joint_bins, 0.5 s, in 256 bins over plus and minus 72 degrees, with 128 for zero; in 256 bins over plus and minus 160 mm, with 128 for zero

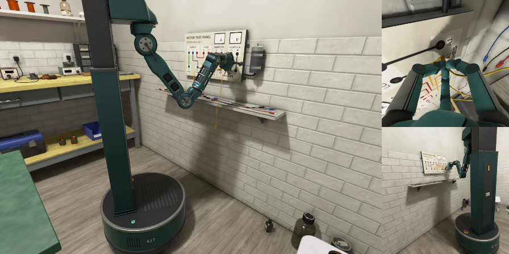R joints 6 28 123 36 -63 -162, 605 111 1013, 55 68 -49, -74 13 -66, 3, tips 0 -8 152, 9 5 152, -10 6 152. Torso joints 518. Base. Camera -40 -1054 1133, 30 88 -37, 95 -32 1

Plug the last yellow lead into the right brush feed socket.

130 128 130 129 126 129 38 128 116 130 139 135 132 117 134 131 128 128 128 128
